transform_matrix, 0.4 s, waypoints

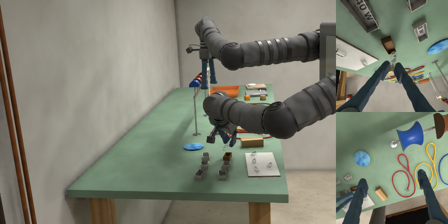R 455 -517 252, 0 0 -100, -44 -90 0, 124. L 431 -213 72, -26 -62 -74, 67 -67 33, 12. Camera 713 1288 562, -3 -97 -23, -100 5 -8
right matrix: 0.897 -0.442 0.001 0.455 -0.442 -0.897 -0.002 -0.517 0.001 0.001 -1.000 0.252; gripper: 0.124
left matrix: 0.697 0.667 -0.261 0.431 0.408 -0.670 -0.620 -0.213 -0.589 0.326 -0.739 0.072; gripper: 0.012

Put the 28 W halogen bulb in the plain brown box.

left matrix: 0.413 0.873 -0.259 0.438 0.612 -0.476 -0.632 -0.218 -0.675 0.102 -0.731 0.065; gripper: 0.009
